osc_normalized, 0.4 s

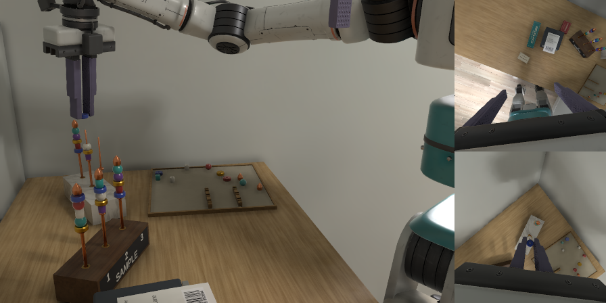R 414 -686 209, 3 -14 -99, -98 -22 1, 19. L 369 -51 403, 0 0 -100, 0 -100 0, 128. Base. Camera 770 158 416, -63 -71 -32, -75 66 0

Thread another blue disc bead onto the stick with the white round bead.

[-0.003, -0.004, -0.046, 0.000, 0.000, 0.000, 0.79, 0.000, 0.000, 0.000, 0.000, 0.000, 0.000, -1.00, 0.000, 0.000, 0.000]
